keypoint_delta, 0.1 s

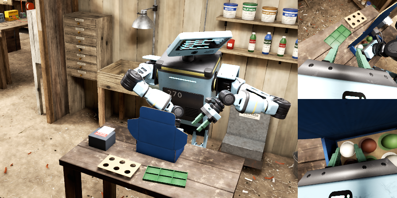R 150 975 1537, -17 90 -41, -92 0 40, 41. L 276 783 1451, -68 71 -18, -27 -1 96, 55. Base. Camera 1032, 2 40 91, 100 -4 0

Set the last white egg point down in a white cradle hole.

R500508500496500502504500498 L500499500 B500500500
